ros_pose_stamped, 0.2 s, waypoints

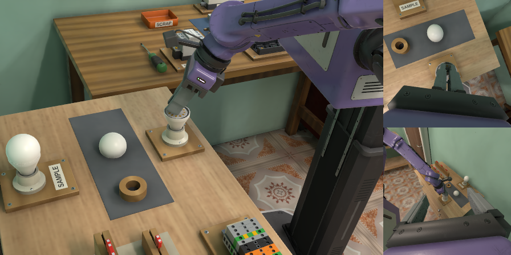R 366 -68 431, 43 76 -48, 90 -36 24, 94. L 486 130 103, 42 -16 -89, -35 -94 0, 11. Camera 682 852 626, -25 -75 -61, -97 25 9
right_pose: {position: {x: 0.3655, y: -0.0683, z: 0.4311}, orientation: {x: -0.675, y: -0.533, z: -0.472, w: 0.192}}
right_gripper: {position: 0.0940}
left_pose: {position: {x: 0.4860, y: 0.1303, z: 0.1029}, orientation: {x: 0.958, y: -0.172, z: 0.228, w: 0.041}}
left_gripper: {position: 0.0108}

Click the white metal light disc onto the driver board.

right_pose: {position: {x: 0.3652, y: -0.0682, z: 0.4312}, orientation: {x: -0.675, y: -0.533, z: -0.472, w: 0.192}}
left_pose: {position: {x: 0.4870, y: 0.1302, z: 0.0918}, orientation: {x: 0.958, y: -0.172, z: 0.228, w: 0.041}}
left_gripper: {position: 0.0000}
